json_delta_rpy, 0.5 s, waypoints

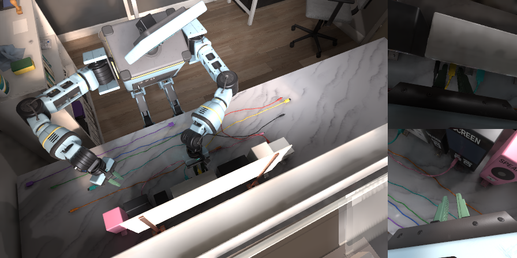R 575 -346 98, 29 30 -91, 72 -69 0, 20. L 669 6 41, 42 0 -91, 0 -100 0, 24. Base. Camera 982 -166 1069, -45 21 -87, 42 91 0

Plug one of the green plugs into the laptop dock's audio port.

{"right": {"position": {"x": -3.4, "y": 10.3, "z": -0.1}}, "left": {"position": {"x": -1.9, "y": 0.5, "z": 4.5}, "rotation": {"roll": -0.6, "pitch": 0.0, "yaw": -0.4}, "grip": 0.20}, "base": {"forward": -0.1, "left": 0.5, "turn_left": 0.0}}
